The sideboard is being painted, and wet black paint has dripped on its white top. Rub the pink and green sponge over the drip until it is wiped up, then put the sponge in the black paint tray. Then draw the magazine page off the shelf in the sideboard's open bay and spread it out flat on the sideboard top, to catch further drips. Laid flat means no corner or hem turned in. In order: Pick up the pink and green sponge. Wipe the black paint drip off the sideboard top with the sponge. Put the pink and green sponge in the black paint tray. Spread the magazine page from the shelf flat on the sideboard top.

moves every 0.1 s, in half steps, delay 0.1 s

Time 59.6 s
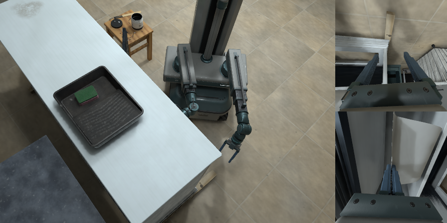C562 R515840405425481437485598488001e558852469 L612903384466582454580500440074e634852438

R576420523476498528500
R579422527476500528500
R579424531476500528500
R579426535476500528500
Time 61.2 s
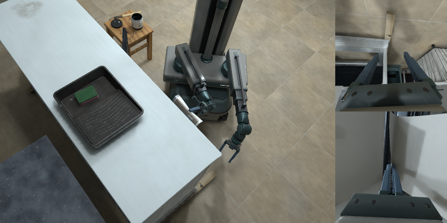C562 R548812418441436450451577459001e575852473 L612903384466582454580500440074e634852438

hold
hold
hold
hold
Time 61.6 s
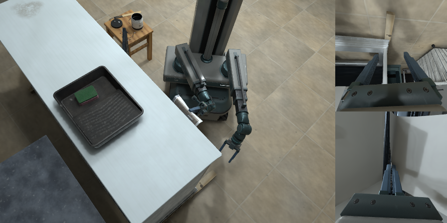C562 R548812418441436450451577459001e575852473 L612903384466582454580500440074e634852438

hold
hold
R498496502
R498490502 L500492502
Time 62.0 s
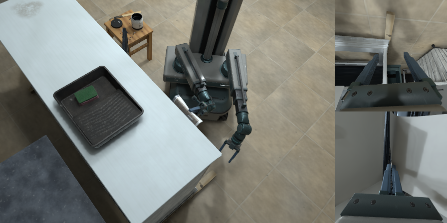C562 R548812418441436450451577459001e575852473 L612903384466582454580500440074e634852438

R500484502e500486500 L500484502e500486500
R500476502e502478498 L500476500e500478500
R500470502e500472498 L500470500e500472500
R500462502e500466498 L500462500e500466500
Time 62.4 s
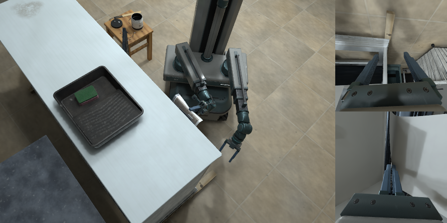C562 R547809418441436450451577459001e575849473 L612900384466582454580500440074e634849438

R500456500e500460498 L500456500e500460500
R500450500e500456496 L500450500e502456502
R500446502e498454496 L500446502e502454504
R500440502e498454496 L500440502e505454508
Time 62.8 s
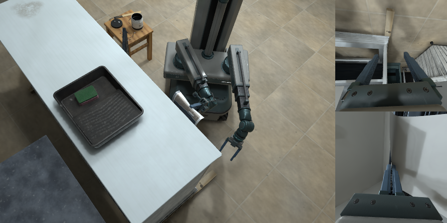C562 R548799418442436451451576459001e575839473 L612890384466582454580500440074e634839438

R500438502e498454496 L500438500e505454506
R500442502e498454496 L500440500e502454504
R498444502e498454498 L498442500e500454502
R498446502e500454498 L498444502e500454500
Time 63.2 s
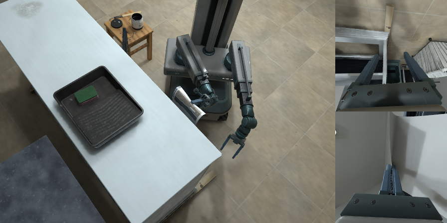C562 R548789418442434451450575458001e575831472 L612881384465581453580500440074e634831439

R500444500e500454496 L500442502e500454502
R500444500e500454498 L500442502e502454502
R500444502e500454498 L500444500e500454500
R500444502e500454500 L500444500e500454500
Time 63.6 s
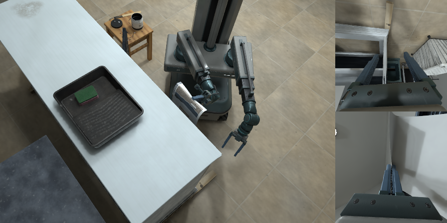C562 R547778418442434451450575458001e574819472 L612870385465581453580500440074e634819439

R500444502e500454498 L500442500e500454500
R500444502e500454498 L500442502e500454502
R500448502e500454500 L500446502e500454500
R500446502e500454498 L500444500e500454500
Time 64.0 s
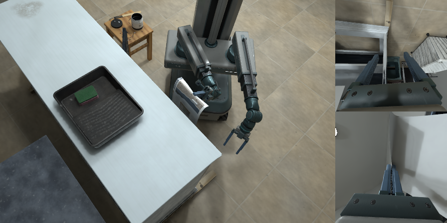C562 R547769418443434451450575458001e575811472 L612861385465581453580500440074e634811439

R500444502e500454498 L498444500e500454500
R498442502e498454498 L498442500e500454502
R498444502e500454498 L500442502e502454502
R500446502e500454498 L500444502e502454500
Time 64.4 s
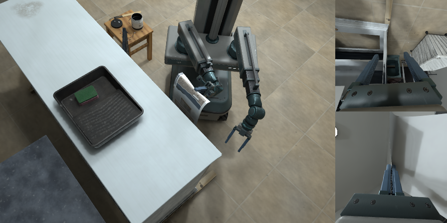C562 R547758418443434451450575458001e574799472 L612850384465581453580500440074e634799439

R500446502e502454498 L500444502e500454500
R500446502e500454498 L500444500e500454500
R500446502e500454498 L500444500e500454500
R500446500e500454498 L500444500e500454500
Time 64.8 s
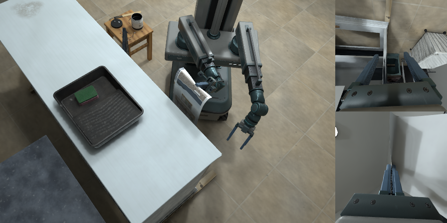C562 R547748418442435451450576458001e575789472 L612840384465581453580500440074e634789439

R500442502e500454496 L498442502e502454502
R500444502e500454498 L498444502e500454502
R498444502e500454498 L500442502e502454502
R498444502e500454498 L500442500e502454502
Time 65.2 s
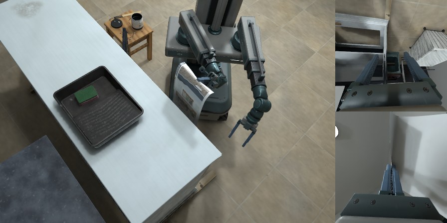C562 R548739418442434451450575458001e575781472 L612831385465581453580500440074e634781439

R500444502e500454498 L500442500e502454500
R500446502e502454498 L500444500e500454500
R500446502e500454498 L500444502e500454500
R500444502e500454498 L500444502e500454502
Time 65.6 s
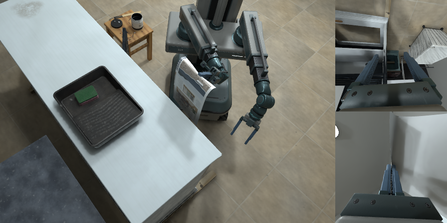C562 R547728418442434451450576458001e575769472 L612820384465581453580500440074e634769439

R500444502e500454498 L500444502e500454502
R500446502e500454498 L500444500e500454500
R500450502e502454500 L498448500e500454498
R500456502e502454502 L498454502e498454496
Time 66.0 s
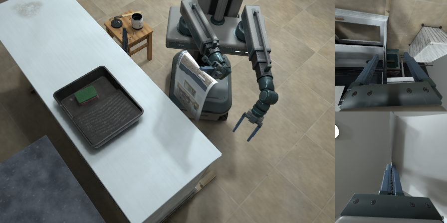C562 R548718418442435451450576458001e575759472 L612810384465581453580500440074e634759439

R498464502e502462502 L500462502e498462496
R498472502e500474500 L500472502e500474498
R500482502e500484498 L500482500e500484500
R500488502e502492498 L500488500e500492500
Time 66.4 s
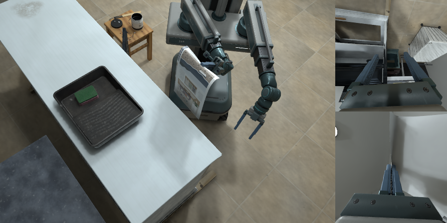C562 R547713418441436450451577459001e575753473 L612804385466582454580500440074e634753438

hold
hold
hold
hold
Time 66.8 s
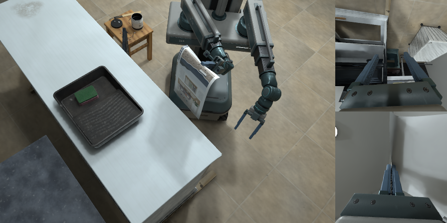C562 R547712418441436450451577459001e575752473 L612804384466582454580500440074e634752438

R500494502 L500494502
R500482502e500486498 L500484502e500486500
R500466502e500470498 L500466502e500470500
R500450502e500458498 L500450502e502458502
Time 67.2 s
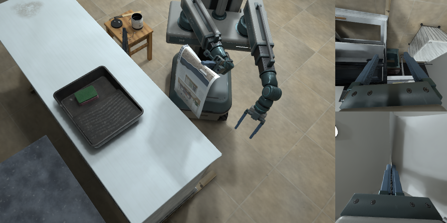C562 R547710418442436450451577459001e575751473 L612802384466582454580500440074e634751438

R500442502e498454496 L500440502e505454506
R498438502e498454496 L500438502e505454506
R498442502e498454496 L498442500e502454504
R500452502e502454500 L498450500e498454496
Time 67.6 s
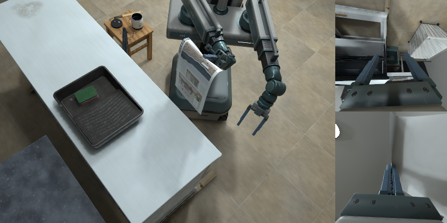C562 R547699418442435451450576458001e575741472 L612791384465581453580500440074e634741439

R500468502e504464502 L498466502e495464494
hold
hold
hold
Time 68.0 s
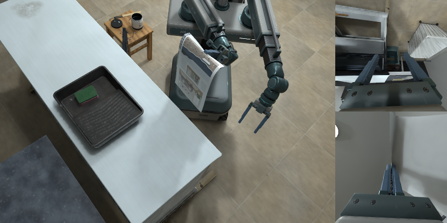C562 R547694418441436450451577459001e575734473 L612786385466582454580500440074e634734438

hold
hold
hold
hold
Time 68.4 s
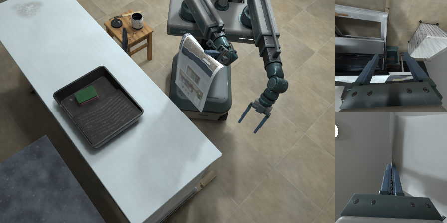C562 R547695418441436450451577459001e575734473 L612786384466582454580500440074e634734438

hold
R488498475
R475498446
R459500421 L500498500
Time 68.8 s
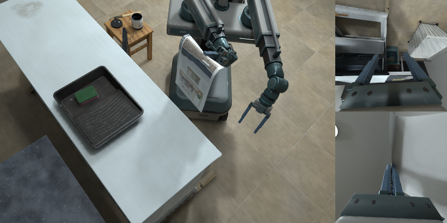C562 R546694414441436450451577459001e574734471 L612786385466582454580500440074e634734438

R448500414500500498500
R438502411
R434502414502500498500
R430502416
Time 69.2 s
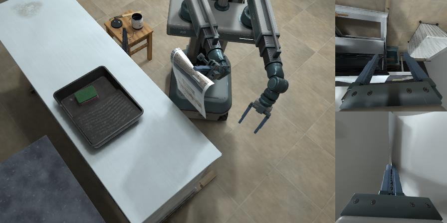C562 R535695396441437451452577459001e568734454 L612786384466582454580500440074e634734438

R430502418502500498500
R428502418
R429502420502500498500
R427502420
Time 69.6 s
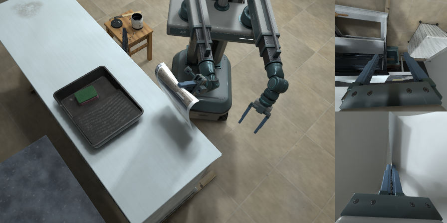C562 R518696375440438450453579460001e554734432 L612786384466582454580500440074e634734438

R427502420
R427502420502500498500
R427502422
R427500422
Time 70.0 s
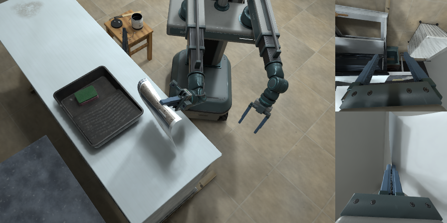C562 R503697358439439449454580461001e542734415 L612786384466582454580500440074e634734438

R427500420502500498500
R425502422
R425504422502500498500
R423504423502500498500
